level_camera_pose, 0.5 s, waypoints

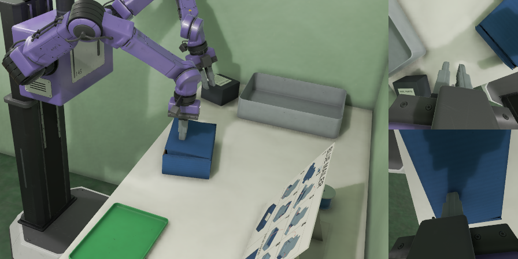R 16 813 1341, 0 100 0, 99 0 -13, 0. L 99 728 1559, 34 94 -4, -83 28 -47, 16. Base. Camera 1670, 3 51 86, 100 -7 0
R504703585500600500599500487000 L525682640534594496417528453016 B500500500

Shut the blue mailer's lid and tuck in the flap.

R504706585500600500599500488000 L525682639534594496416528453016
